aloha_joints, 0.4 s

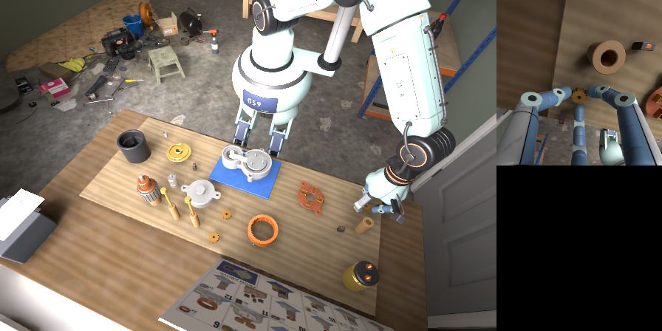R joints -47 46 81 -9 47 157, 377 436 834, 0 0 -100, -25 -97 0, 30, tips 0 -23 146, 20 12 147, -19 11 146. Torso joints 251. Base. Camera 782 206 1438, -54 -17 -82, -36 93 4
[-0.822, 0.802, 1.418, -0.160, 0.815, 2.746, 0.21, 0.000, -0.023, 0.146, 0.020, 0.012, 0.147, -0.019, 0.011, 0.146, 0.251, 0.000, 0.000, 0.000]

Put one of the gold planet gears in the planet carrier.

[-0.821, 0.815, 1.418, -0.162, 0.801, 2.748, 0.21, 0.000, -0.023, 0.146, 0.020, 0.011, 0.146, -0.020, 0.012, 0.146, 0.251, 0.000, 0.000, 0.000]
